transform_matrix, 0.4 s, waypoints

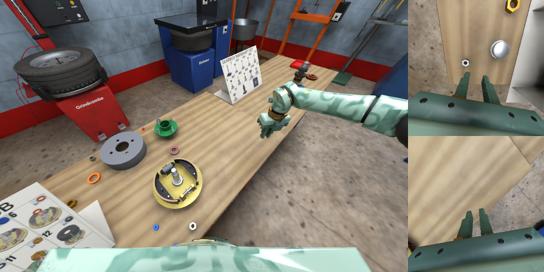R 535 -282 107, 0 0 -100, 16 -99 0, 16. L 222 697 109, -1 0 -100, -85 -53 1, 28. Base. Head 0 50. Camera 131 0 584, 64 0 -77, 0 -100 0
right matrix: 0.988 0.156 0.005 0.535 0.156 -0.988 0.000 -0.282 0.005 0.001 -1.000 0.107; gripper: 0.016
left matrix: 0.530 -0.848 -0.011 0.222 -0.848 -0.530 -0.003 0.697 -0.003 0.011 -1.000 0.109; gripper: 0.028
base: 0.000 0.000 0.000
head: -0.002 0.873

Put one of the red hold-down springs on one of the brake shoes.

right matrix: 0.989 0.151 -0.001 0.536 0.151 -0.989 0.004 -0.283 -0.001 -0.004 -1.000 0.107
left matrix: 0.651 -0.759 -0.012 0.213 -0.759 -0.651 0.006 0.746 -0.012 0.005 -1.000 0.068
base: 0.000 0.000 -0.001
